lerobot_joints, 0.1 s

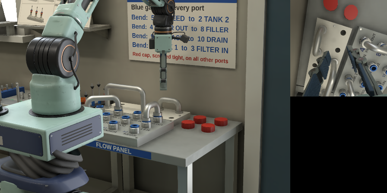R joints -7 41 -9 81 7 60 55, 602 12 152, -2 0 -100, -85 -53 1, 44. Torso joints 356. Base. Camera -889 -911 527, 81 54 -24, 55 -83 -2
{"j1.pos": -6.7, "j2.pos": 40.7, "j3.pos": -8.7, "j4.pos": 80.7, "j5.pos": 6.9, "j6.pos": 60.0, "j7.pos": 54.8, "grip.pos": 32, "t1.pos": 356.5, "forward.pos": 0.0, "left.pos": 0.0, "turn_left.pos": 0.0}

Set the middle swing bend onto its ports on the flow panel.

{"j1.pos": -9.3, "j2.pos": 48.5, "j3.pos": -13.0, "j4.pos": 69.5, "j5.pos": 11.0, "j6.pos": 63.6, "j7.pos": 74.2, "grip.pos": 32, "t1.pos": 356.5, "forward.pos": 0.0, "left.pos": 0.0, "turn_left.pos": 0.0}
